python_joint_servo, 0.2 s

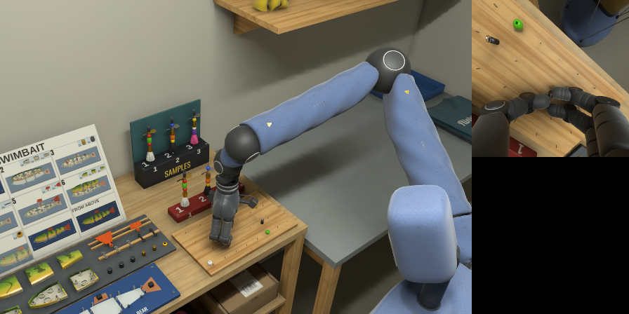R joints 128 15 -110 113 -67 30 58, 627 60 900, 0 0 -100, -64 77 0, 0, tips 0 -12 159, 15 12 161, -15 6 158. Torso joints 441. Base. Camera -211 671 1937, 65 -49 -59, -57 -82 5
arm.servo_j([2.234, 0.262, -1.922, 1.972, -1.166, 0.524, 1.011])
arm.gripper.move(0.000)
arm.move_thumb(0.000, -0.012, 0.159)
arm.move_index(0.015, 0.012, 0.161)
arm.move_middle(-0.015, 0.006, 0.158)
torso.move(0.441)
base.move(0.000, 0.000, 0.000)

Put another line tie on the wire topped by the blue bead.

arm.servo_j([2.245, 0.264, -1.916, 1.964, -1.175, 0.541, 1.002])
arm.move_thumb(0.000, -0.006, 0.155)
arm.move_index(0.015, 0.002, 0.157)
arm.move_middle(-0.015, 0.004, 0.157)
